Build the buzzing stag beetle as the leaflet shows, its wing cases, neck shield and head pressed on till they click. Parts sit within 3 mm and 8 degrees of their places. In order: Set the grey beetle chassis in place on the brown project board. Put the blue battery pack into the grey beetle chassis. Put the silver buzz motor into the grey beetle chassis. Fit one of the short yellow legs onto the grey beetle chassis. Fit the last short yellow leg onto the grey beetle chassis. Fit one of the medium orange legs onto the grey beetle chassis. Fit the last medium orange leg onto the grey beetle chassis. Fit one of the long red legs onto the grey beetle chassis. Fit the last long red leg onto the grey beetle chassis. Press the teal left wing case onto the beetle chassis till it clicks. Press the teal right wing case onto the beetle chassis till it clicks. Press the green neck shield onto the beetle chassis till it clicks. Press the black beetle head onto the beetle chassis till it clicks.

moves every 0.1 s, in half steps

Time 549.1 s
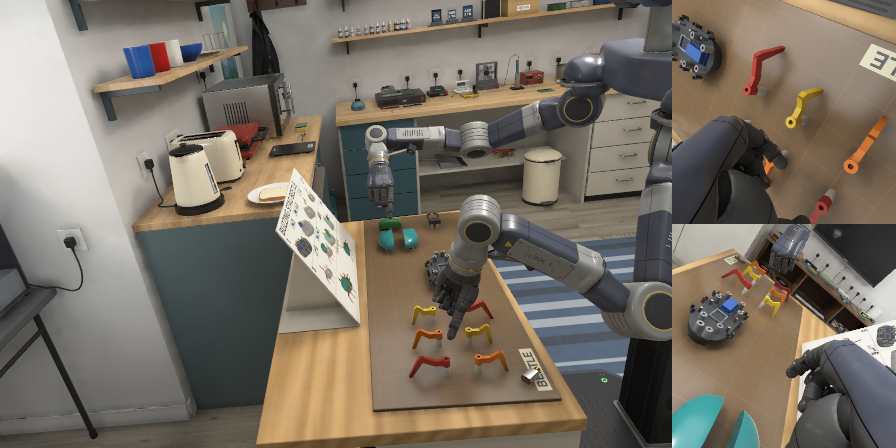C525 R525636550499597475496475403062t515494624i515599625m506544574r490540566l478539559e599603589 L543644424461586466477455414031t515485624i515422625m506456574r490460566l479461560e615626401

L541488461525478494500e538478449
L542492464521470493500e542482454
L539494467519464492500e544486461
L539496470518460494500e545488467
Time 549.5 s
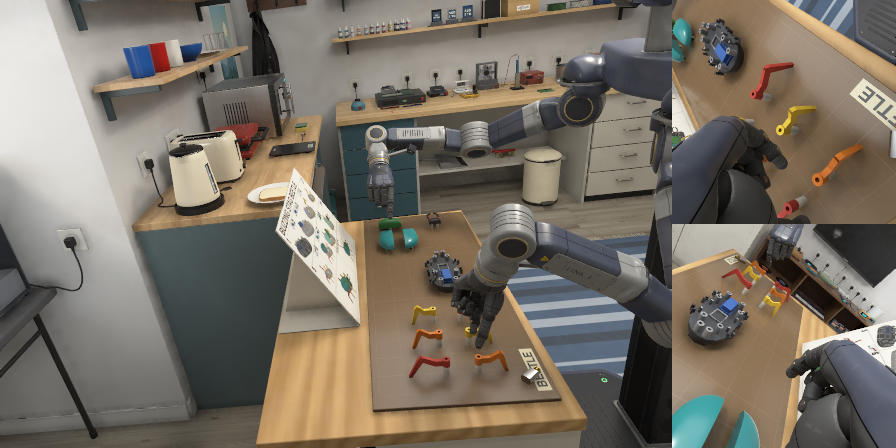C525 R525636550499597475496475403062t515494624i515599625m506544574r490540566l478539559e599603589 L552641416472592474494471404031t515485624i515422625m506456574r490460566l479461560e626624391

L537496473518460494500e545490472
L537498479516462493500e543490475
L535498482516466493500e542490480
L532498485516468493500e539490483
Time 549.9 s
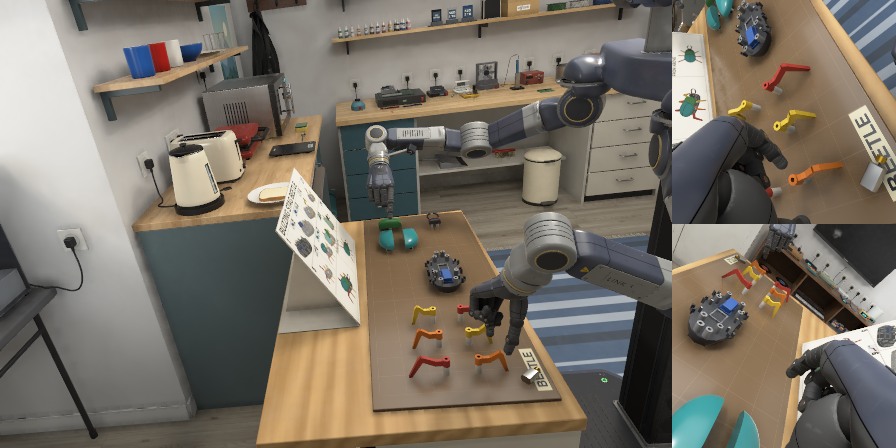C525 R525636550499597475496475403062t515494624i515599625m506544574r490540566l478539559e599603589 L560641411484596479521483404031t515485624i515422625m506456574r490460566l479461560e637623386

L533498488516468493500e537490486
L530498491515472494500e536492488
L528498494513474493500e532492489
L525498494513476493500e527490491
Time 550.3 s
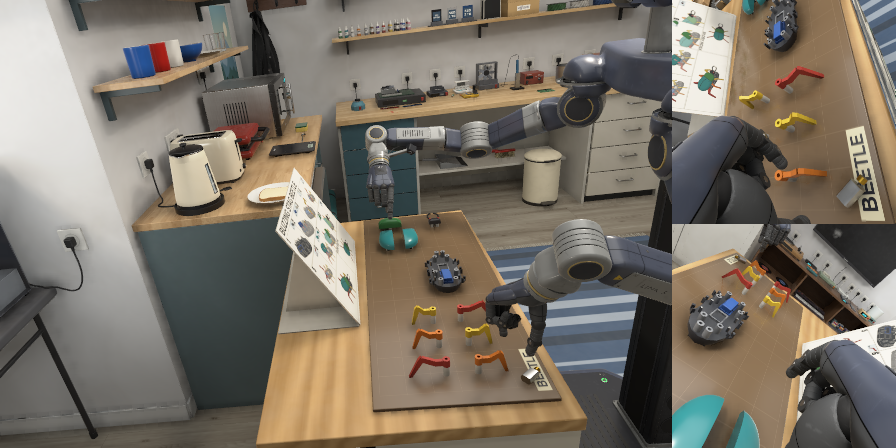C525 R525636550499597475496475403062t515494624i515599625m506544574r490540566l478539559e598603589 L567640409493599488542492409031t515485624i515422625m506456574r490460566l479461560e646622384

L524498496512480494500e526492493
L520500498509482495500e521492493
L517498498509484495500e518492494
L514498498508486496500e515492494
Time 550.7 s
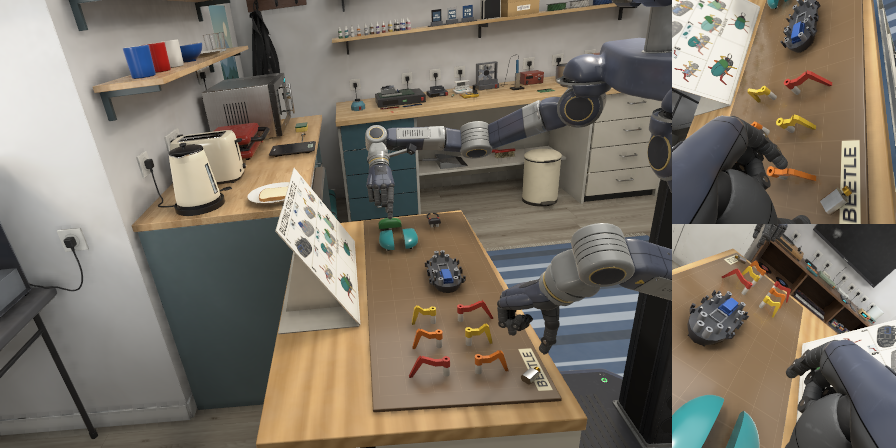C525 R525636550499597475496475403062t515494624i515599625m506544574r490540566l478539559e598603589 L571639409498600496554497416031t515485624i515422625m506456574r490460566l479461560e652622383

L513500500507490498500e512494494
L510500500504492498500e507494495
L507500501504494498500e504494495
L506500499
